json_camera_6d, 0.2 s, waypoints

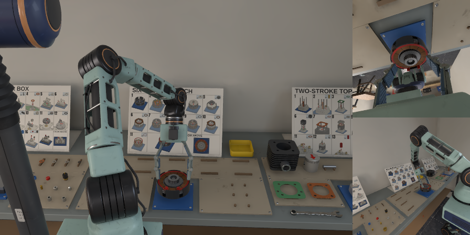R -10 206 1176, -1 100 -3, 100 1 -6, 96. Base. Camera 824, -2 -88 -47
{"arm": {"position": [-0.010, 0.206, 1.176], "rotation": [0.057, 0.035, 0.998, 0.998, 0.013, -0.057], "gripper": 0.096}, "base": [0.000, 0.000, 0.000]}

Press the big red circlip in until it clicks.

{"arm": {"position": [-0.010, 0.207, 1.177], "rotation": [0.057, 0.036, 0.998, 0.998, 0.013, -0.057], "gripper": 0.096}, "base": [0.000, 0.000, 0.000]}
